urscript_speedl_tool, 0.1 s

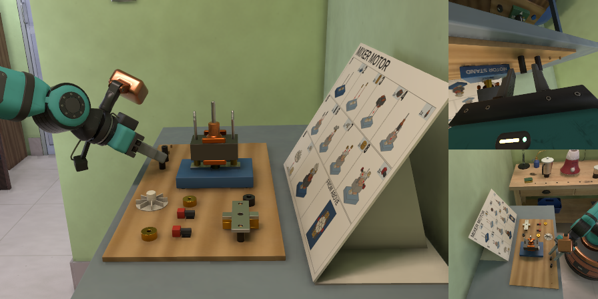R -157 332 899, 66 59 47, -58 0 81, 34. Camera 379, -1 34 94, 100 3 0

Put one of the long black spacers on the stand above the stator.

speedl(in_tool([-0.001, -0.002, -0.006, 0.00, 0.00, 0.00]), a=5)
rq_move(175)
